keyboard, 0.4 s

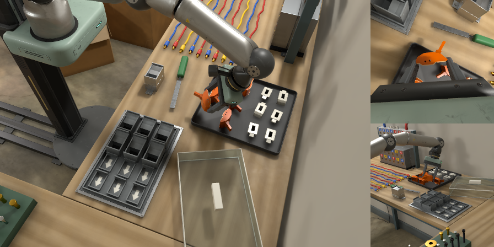R 91 737 608, -47 86 18, -10 -26 96, 61. Base. Camera 814, 1 82 57, 100 -2 0

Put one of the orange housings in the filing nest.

> a32 r11 w29 i22 q32 l2 x4
